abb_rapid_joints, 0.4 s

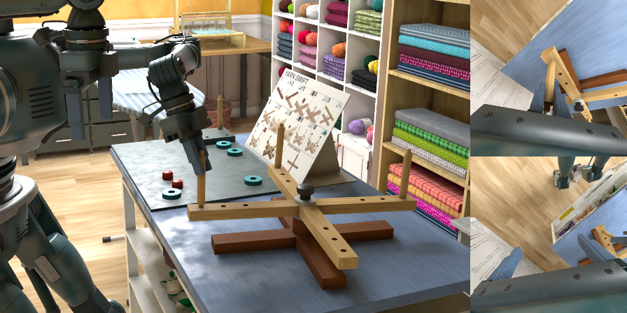R joints -8 126 28 110 -50 93 -148, 353 -326 360, 0 0 -100, 0 100 0, 110. L joints 94 9 -88 95 -107 82 -113, 476 -72 197, 37 -16 -91, 35 94 -2, 16. Torso joints 397. Base. Camera 744 -1241 634, -16 93 -33, 99 17 0
T_ROB_R: MoveAbsJ [-7.6,126.3,28.5,109.5,-50.0,93.0,-147.6], vmax, fine, tool0;
T_ROB_R: g_MoveTo 110.0;
T_ROB_L: MoveAbsJ [93.9,9.1,-88.0,95.2,-107.4,81.6,-112.9], vmax, fine, tool0;
T_ROB_L: g_MoveTo 16.0;
Set_torso [396.6];
Set_base [0.0,0.0,0.0];

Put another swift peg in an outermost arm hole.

T_ROB_L: MoveAbsJ [93.3,8.8,-89.3,95.9,-109.2,81.2,-111.7], vmax, fine, tool0;
T_ROB_L: g_MoveTo 31.0;
Set_base [0.0,0.1,0.0];
